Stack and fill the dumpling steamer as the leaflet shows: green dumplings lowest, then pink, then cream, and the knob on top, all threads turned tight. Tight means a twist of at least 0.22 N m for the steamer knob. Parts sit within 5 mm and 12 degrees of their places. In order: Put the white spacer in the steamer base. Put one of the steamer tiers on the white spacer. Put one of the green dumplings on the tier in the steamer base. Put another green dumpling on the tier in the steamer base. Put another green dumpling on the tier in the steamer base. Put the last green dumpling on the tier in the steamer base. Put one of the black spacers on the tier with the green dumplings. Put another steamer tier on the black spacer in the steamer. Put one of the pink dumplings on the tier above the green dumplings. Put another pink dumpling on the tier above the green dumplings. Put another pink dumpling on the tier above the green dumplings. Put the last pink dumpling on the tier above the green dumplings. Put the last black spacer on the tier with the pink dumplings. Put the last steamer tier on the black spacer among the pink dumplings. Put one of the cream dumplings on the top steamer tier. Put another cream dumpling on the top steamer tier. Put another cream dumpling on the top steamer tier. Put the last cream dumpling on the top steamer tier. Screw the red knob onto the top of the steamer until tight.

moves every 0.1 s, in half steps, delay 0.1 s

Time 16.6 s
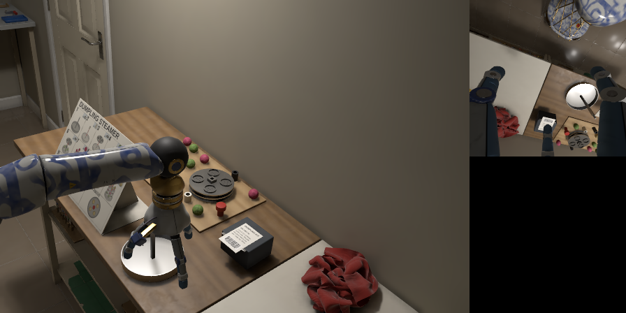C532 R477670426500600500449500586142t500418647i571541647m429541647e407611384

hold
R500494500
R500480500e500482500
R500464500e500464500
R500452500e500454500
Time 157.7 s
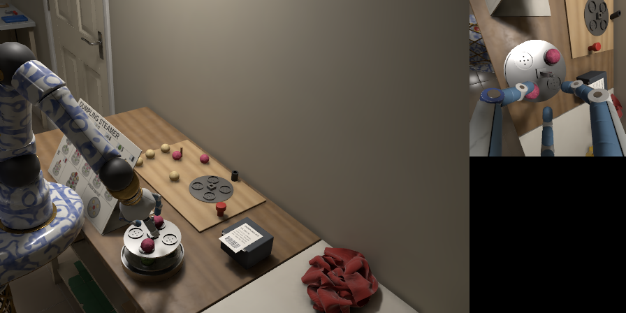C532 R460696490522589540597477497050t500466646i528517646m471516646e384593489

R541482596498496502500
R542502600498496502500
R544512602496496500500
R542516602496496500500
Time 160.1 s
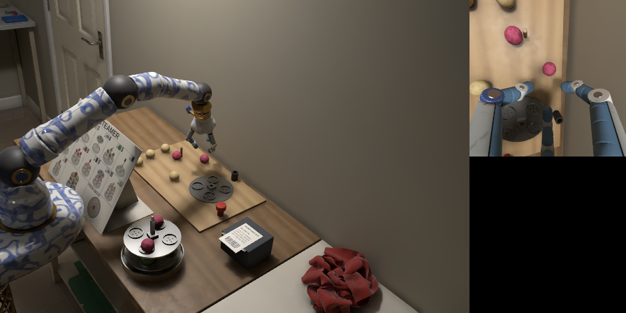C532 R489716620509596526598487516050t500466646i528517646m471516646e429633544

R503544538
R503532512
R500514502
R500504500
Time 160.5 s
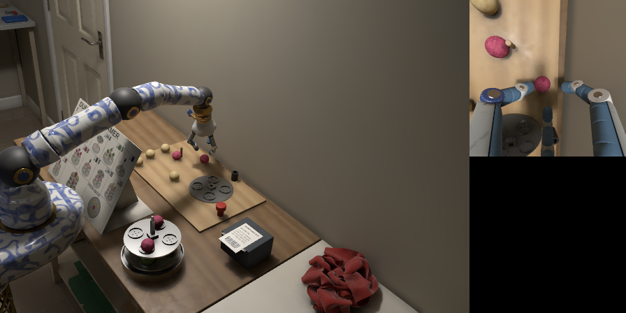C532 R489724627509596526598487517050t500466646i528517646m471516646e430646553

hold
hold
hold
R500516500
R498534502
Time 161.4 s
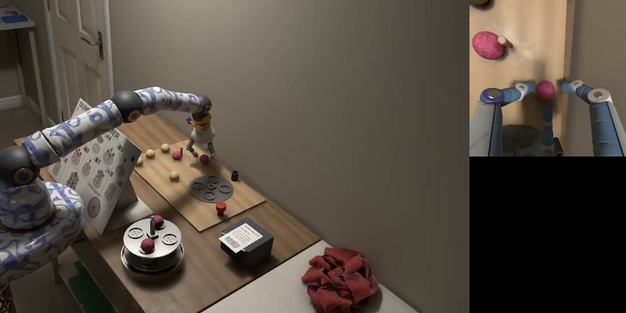C532 R489734628509596526598487517050t500466646i528517646m471516646e431651554

hold
hold
hold
R500500500
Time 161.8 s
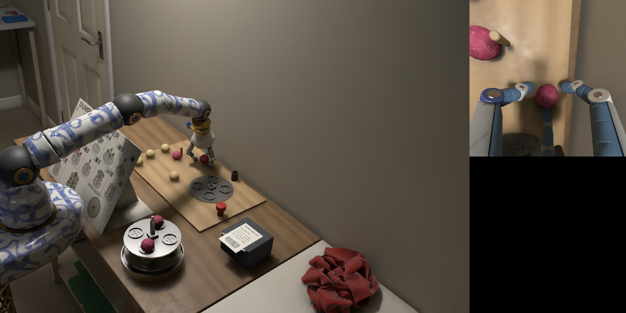C532 R489736628509596526598487517050t500466646i528517646m471516646e431652554

Rt500501500i498499500m502499500
Rt500503500i496498500m504498500
hold
Rt500503501i496497500m504498500
Rt500503501i496497500m504498500
Rt500504500i496497500m504498500
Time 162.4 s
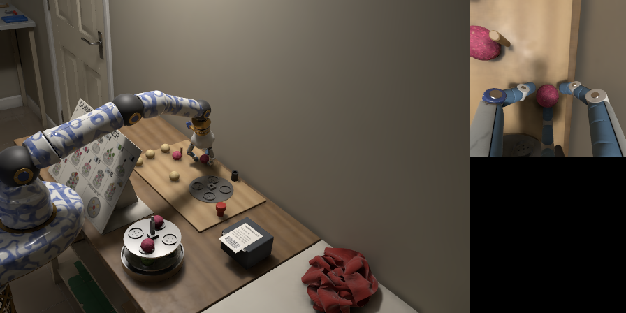C532 R489736628509596526598487517042t500470646i524514646m476514646e431652554

Rt500505500i496498500m504498500
Rt500505500i496498500m504498500
Rt500500501i499500500m501500500
Rt500503499i495497498m504497498
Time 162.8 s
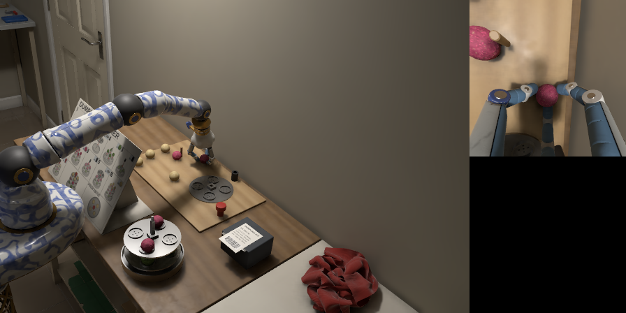C532 R489736628509596526598486517035t500474647i521512647m478513647e431652554

Rt500505498i493496497m507496497
R500498500t500505497
R500494498t500506498i492495497m508496497
R499484486500498500500
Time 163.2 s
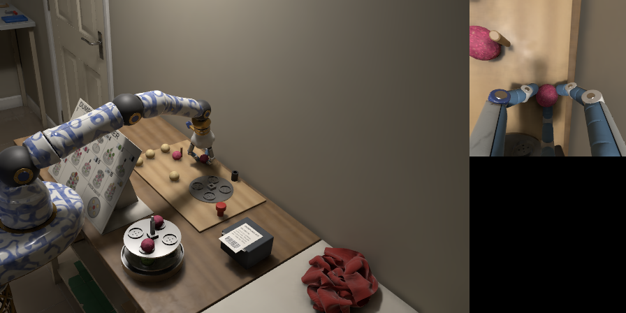C532 R489736628509596526598487517033t500474646i520512646m479512646e431652554

R496474470500494500500
R492468443500490500500i493496497
R490470419500486500500e510426431
R487472405500482500500
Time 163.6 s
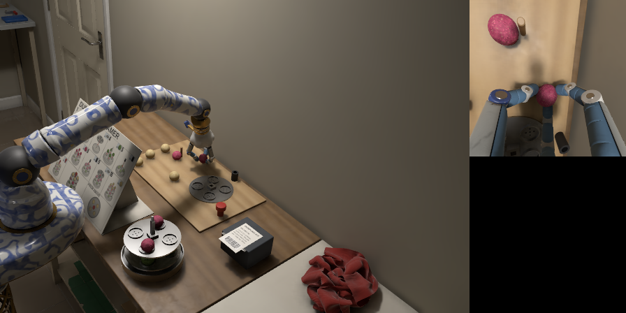C532 R488731619508596526597486522032t500475646i520511646m480512646e431643549

R488474401500480502500
R486476399500480502500
R488478399500480502500
R488478397498480502500
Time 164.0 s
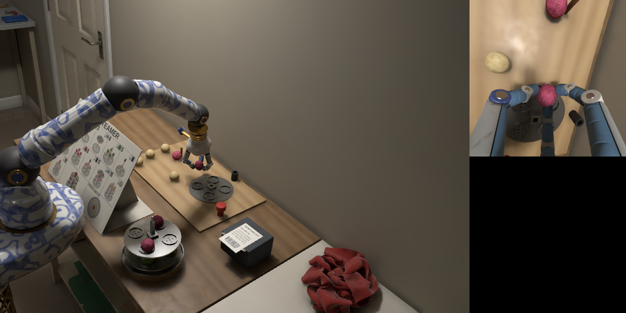C532 R485725595504596528592485537031t500475646i520511646m480512646e432625527

R488478397498482502500
R486478399500482502500
R486478399500480502500
R488478399498480502500
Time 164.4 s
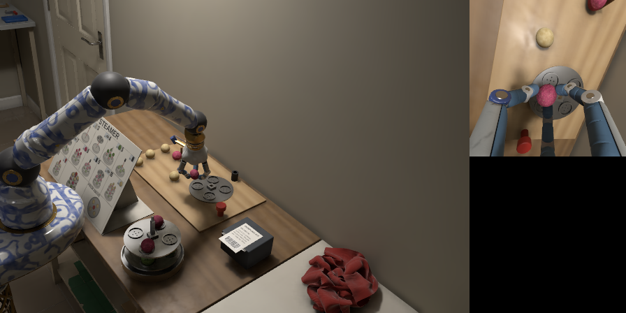C532 R482720574501596528586485549031t500475646i520511646m480511646e428617512

R488478399498480502500
R488480399500480502500
R488480397500480502500
R488478397500480502500
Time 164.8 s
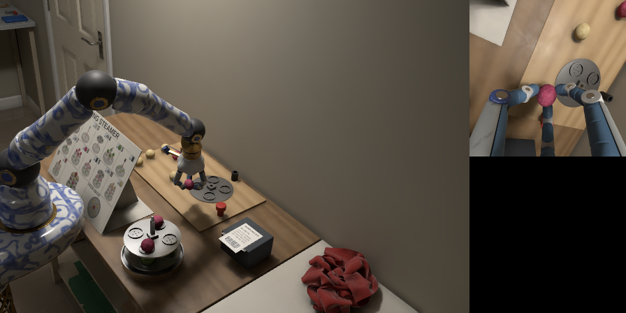C532 R479716552497596528578485561031t500476646i520511646m480511646e423612498

R488478399498482502500i493498498
R488478399498482502500e474490446
R488478399500480502500
R488478397500480502500
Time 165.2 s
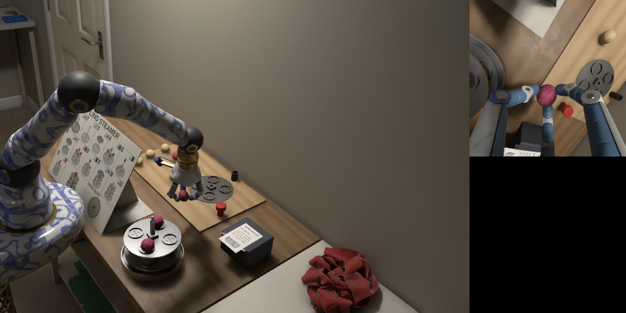C532 R476711530493596527569485571031t500476646i519511646m480511646e417609486

R488478399500480502500
R488480399500480502500
R488480399498482502500
R488484403498482502500
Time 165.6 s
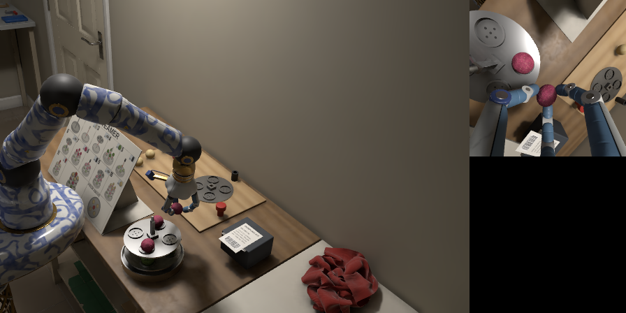C532 R474708511489596526560486579031t500476646i519512646m480511646e412607480

R489488413500484500500
R493498433500488500500
R495506457498492502500
R498506480498496502500
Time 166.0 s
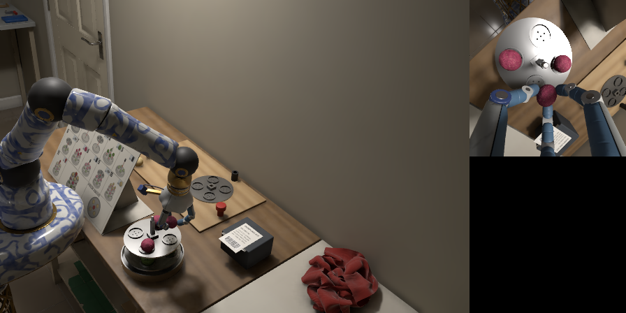C532 R472706494486596524551486585031t500476646i519512646m480511646e409608473

R500502494
hold
hold
Ri493496497m507497498
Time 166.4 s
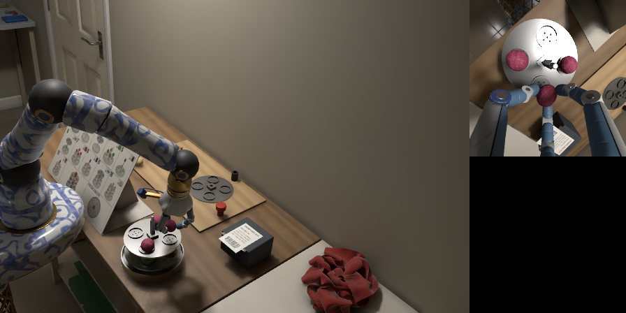C532 R472707493486596524550486585031t500476646i519512646m480511646e409608473

R500502500
R500520498
R500538498
R500542498
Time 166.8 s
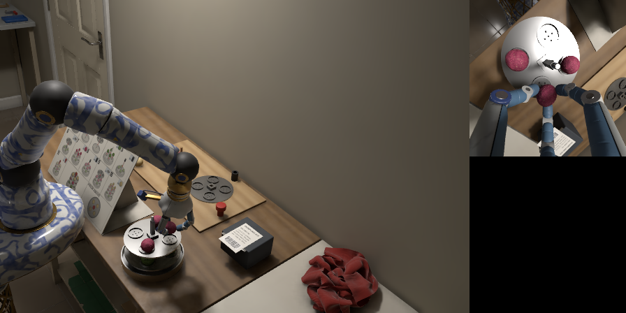C532 R472710493486596524550486585030t500476646i519511646m480511646e410609473

R498534498
R498518500
hold
R500500500
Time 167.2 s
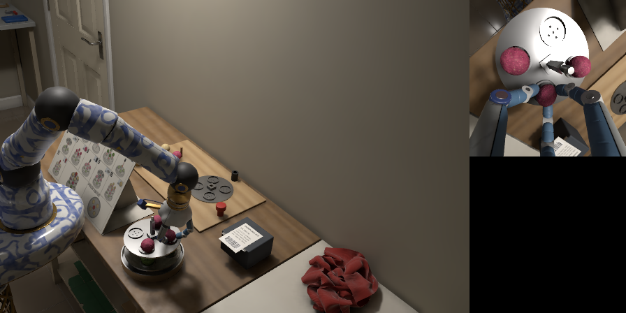C532 R471716493486596524550486585030t500476646i519511646m480511646e412611471

hold
Rt500503499i495497498m505498498
Rt500501499i498499499m502499499
R500498500t500499500i501500500m499500500
Rt500499500i501501500m499501500
Rt500498500i502501500m498501500
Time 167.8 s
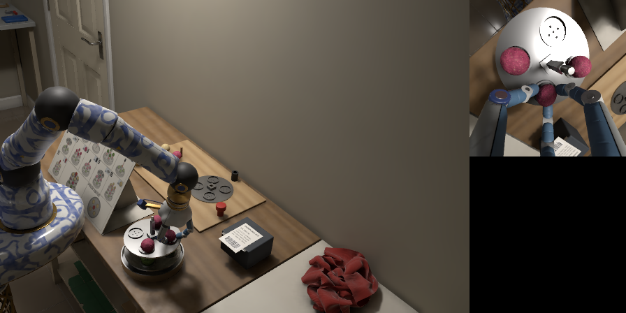C532 R471716493486596524550486585033t500475646i520511646m479512647e412611471

Rt500497500i502501500m498501500
Rt500494500i506503500m495503500
Rt500494500i507504500m494504500
hold
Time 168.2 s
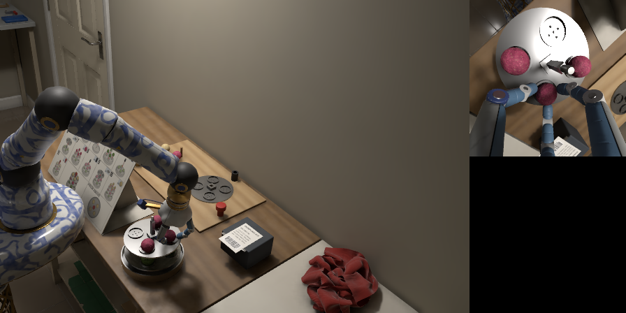C532 R471716493486596524550486585041t500470646i524513646m476514647e412611471

hold
R500496502
R500480504m499500500
R501462510
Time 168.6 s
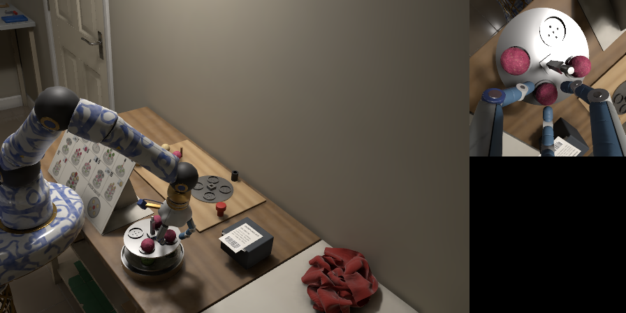C532 R471715493486596524550486585049t500467646i528516646m472516647e412610472

R505454539498500498500
R508458571e494482530
R509476595496500498500
R512492603496500496500
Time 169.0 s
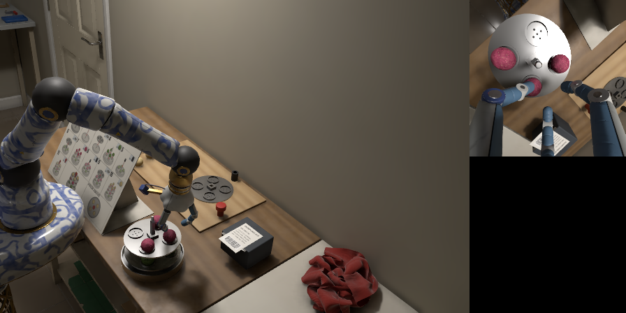C532 R472707501487597523550487585050t500467646i528516646m472516647e410607476

R512504607496500496500
R511510609496500496500
R511514609496500496500
R511514609496500496500
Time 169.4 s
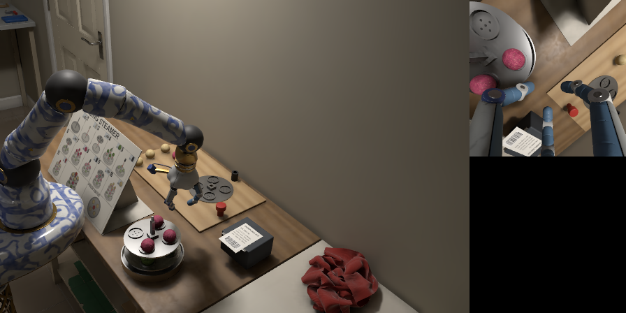C532 R475707526490598519550489586050t500467646i528516646m471516647e416608488

R510514607496500496500
R508514607496500496500
R503514609498500496500
R499514608496500496500
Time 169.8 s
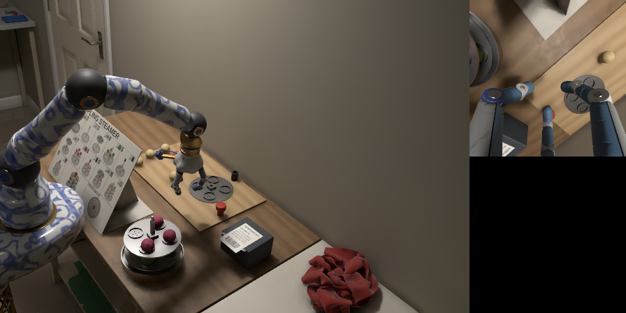C532 R477710547492598516550490586050t500467646i528516646m471516647e422610497

R493512608496500494500
R489512608496500494500
R485512607496500496500e515524563
R481514607496500496500e513526565
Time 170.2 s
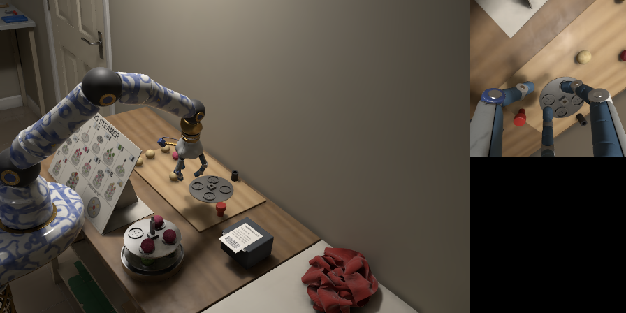C532 R475713573495599512549492587050t500467646i528516646m471516647e427616515

R478516607496500494500e507526569
R474514606e500528572
R472512604498500496500e496530574
R472512604496500496500e494536578
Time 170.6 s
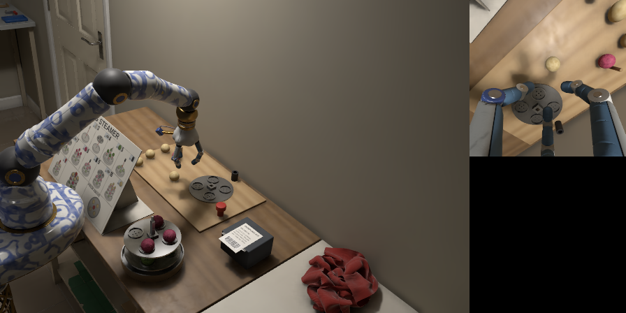C532 R470717595497600509549493587050t500467646i528516646m471516647e428623531

R474514604496500494500
R474516604496500494500
R474518598
R475520590498500496500
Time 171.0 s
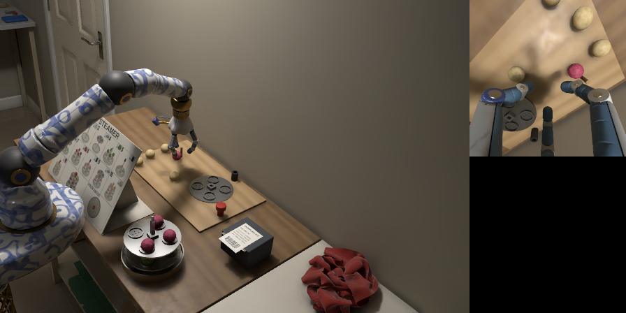C532 R465720617501600506549495587050t500467646i528516646m471516647e426634549

R483522567498500496500
R491520543
R496512520
hold
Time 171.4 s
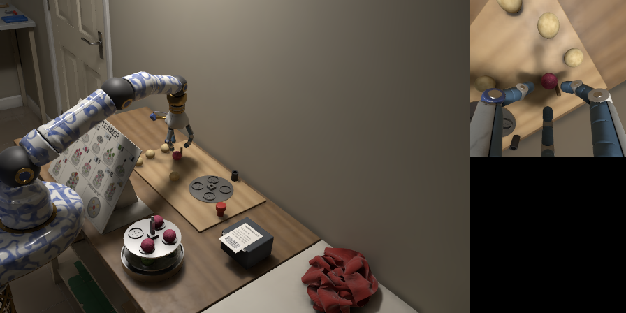C532 R462724630502600504549495587050t500467646i528516646m471516647e423641557

hold
hold
hold
hold
R502498498
